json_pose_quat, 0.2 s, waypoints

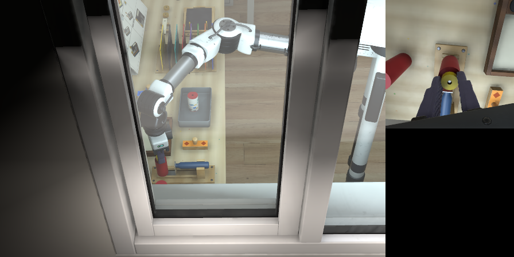R 703 409 98, -1 0 -100, 57 -82 -1, 24. Base. Camera 176 1437 1433, 25 -64 -73, -95 -31 -6
{"arm": {"position": [0.703, 0.409, 0.098], "rotation": [0.001, -0.954, -0.299, 0.006], "gripper": 0.024}, "base": [0.000, 0.000, 0.000]}

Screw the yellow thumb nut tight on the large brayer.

{"arm": {"rotation": [0.002, -0.998, -0.059, 0.005], "gripper": 0.000}}
